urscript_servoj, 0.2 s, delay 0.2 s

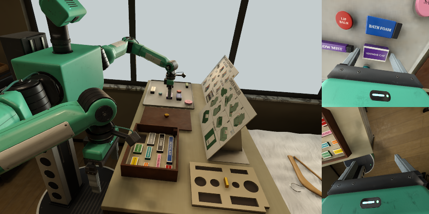R joints 101 82 -84 129 -78 102 -132, 404 -389 1034, 1 0 -100, 0 -100 0, 110. L joints 109 86 -122 108 -93 77 28, 457 533 852, 0 0 -100, 10 -99 0, 88. Torso joints 585. Base. Camera 608 -749 1469, -14 86 -49, 98 19 4
servoj([1.7582, 1.4350, -1.4591, 2.2434, -1.3669, 1.7763, -2.3105]) # right
rq_move(0) # right
servoj([1.8976, 1.5087, -2.1346, 1.8881, -1.6282, 1.3352, 0.4849]) # left
rq_move(51) # left
set_torso([0.585])
set_base([0.000, 0.000, 0.0000])

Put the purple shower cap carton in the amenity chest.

servoj([1.8905, 1.5049, -2.1370, 1.8869, -1.6299, 1.3258, 0.4874]) # left
rq_move(107) # left
set_base([0.000, 0.000, -0.0001])
